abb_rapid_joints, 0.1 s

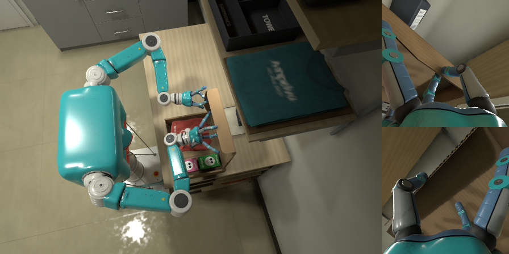R joints 80 39 -80 116 -25 -97 -84, 565 -98 276, 96 -4 26, 26 -1 -97, 77, tips 0 -51 125, 98 0 106, 0 39 123, -98 0 106. L joints 91 49 -94 123 -7 -84 21, 564 108 229, 99 -15 -1, 15 99 -1, 0, tips 0 -2 116, 98 0 106, 0 -12 123, -98 0 106. Torso joints 370. Base. Camera 376 -457 1226, 7 39 -92, 98 -19 0
T_ROB_R: MoveAbsJ [79.5,38.7,-80.2,116.0,-24.7,-97.3,-84.3], vmax, fine, tool0;
T_ROB_R: g_MoveTo 76.7;
T_ROB_R: Set_thumb [0.0,-51.0,124.5];
T_ROB_R: Set_index [98.0,0.0,106.4];
T_ROB_R: Set_middle [0.0,39.2,123.4];
T_ROB_R: Set_ring [-98.4,0.0,106.3];
T_ROB_L: MoveAbsJ [91.2,49.0,-94.4,123.0,-6.8,-84.2,21.3], vmax, fine, tool0;
T_ROB_L: g_MoveTo 0.0;
T_ROB_L: Set_thumb [0.0,-2.5,116.0];
T_ROB_L: Set_index [98.1,0.0,106.5];
T_ROB_L: Set_middle [0.0,-12.2,123.0];
T_ROB_L: Set_ring [-98.2,0.0,106.3];
Set_torso [370.0];
Set_base [0.0,0.0,0.0];

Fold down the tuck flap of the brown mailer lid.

T_ROB_R: MoveAbsJ [79.5,38.7,-80.2,115.8,-24.6,-97.2,-84.3], vmax, fine, tool0;
T_ROB_R: g_MoveTo 63.8;
T_ROB_R: Set_thumb [0.0,-34.9,124.5];
T_ROB_R: Set_index [98.2,0.0,106.2];
T_ROB_R: Set_middle [0.0,39.5,123.5];
T_ROB_R: Set_ring [-98.1,0.0,105.7];
T_ROB_L: MoveAbsJ [91.1,48.9,-94.4,122.9,-6.7,-84.3,21.3], vmax, fine, tool0;
T_ROB_L: Set_thumb [0.0,-15.9,104.5];
T_ROB_L: Set_index [98.2,0.0,106.4];
T_ROB_L: Set_middle [0.0,8.3,110.8];
T_ROB_L: Set_ring [-98.1,0.0,106.4];
